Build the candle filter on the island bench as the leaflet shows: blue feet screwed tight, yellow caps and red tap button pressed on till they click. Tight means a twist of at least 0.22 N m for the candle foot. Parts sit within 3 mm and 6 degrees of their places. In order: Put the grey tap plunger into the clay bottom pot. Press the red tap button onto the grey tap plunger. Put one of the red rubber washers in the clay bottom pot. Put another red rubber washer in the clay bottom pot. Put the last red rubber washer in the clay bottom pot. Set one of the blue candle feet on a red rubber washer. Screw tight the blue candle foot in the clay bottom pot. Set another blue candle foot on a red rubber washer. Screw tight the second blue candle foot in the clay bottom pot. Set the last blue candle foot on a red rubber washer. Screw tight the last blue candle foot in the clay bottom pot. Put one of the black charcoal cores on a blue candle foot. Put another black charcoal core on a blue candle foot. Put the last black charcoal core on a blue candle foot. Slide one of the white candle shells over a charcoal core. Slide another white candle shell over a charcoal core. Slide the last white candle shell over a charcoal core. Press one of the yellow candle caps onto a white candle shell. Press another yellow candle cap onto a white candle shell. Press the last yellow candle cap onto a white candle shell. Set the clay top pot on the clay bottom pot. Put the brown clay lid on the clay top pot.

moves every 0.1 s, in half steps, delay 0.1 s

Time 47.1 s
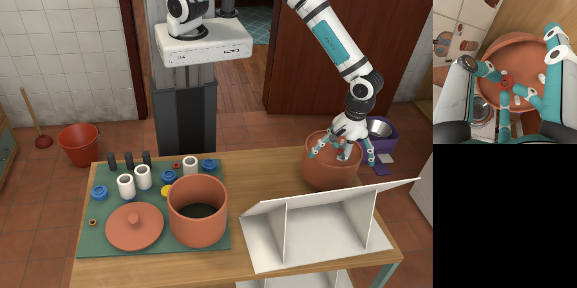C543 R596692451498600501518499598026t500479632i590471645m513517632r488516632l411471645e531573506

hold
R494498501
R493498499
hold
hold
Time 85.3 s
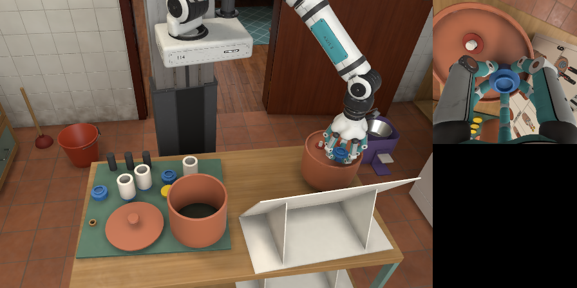C543 R595692450500600500430500429046t500468646i529490646m518524647r482525646l470490646e531572506

R496500502500606500500
R496500502500606500500
R496500502500608500500
R498500503500608500500
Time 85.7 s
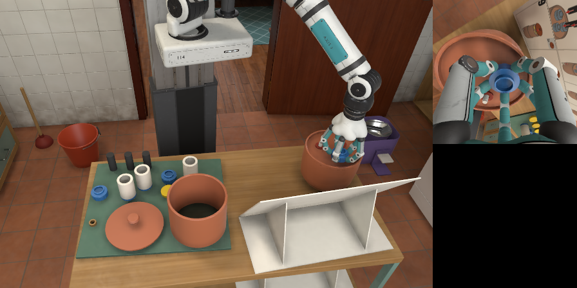C543 R595692450500600500401500489046t500468646i529490646m518524647r482525646l470490646e531572506

R498500503500606500500
R498500503500578500500
R499500502500536500500m490491495r507490495l513502495
hold
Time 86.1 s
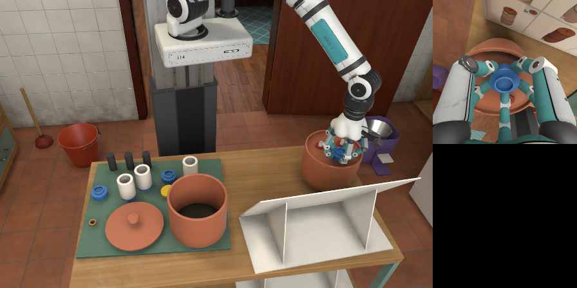C543 R595692450499600500410500543046t500468646i529490646m518525647r481525646l470490646e531572506

hold
R498500503501506498500t500507498i493502497m494493497r505493497l510501497
R498500503501510498500t500502499i498501499m498498499r502498499l503500499
R499500502500510500500t500499500i501500500m500501500r500501500l499500500
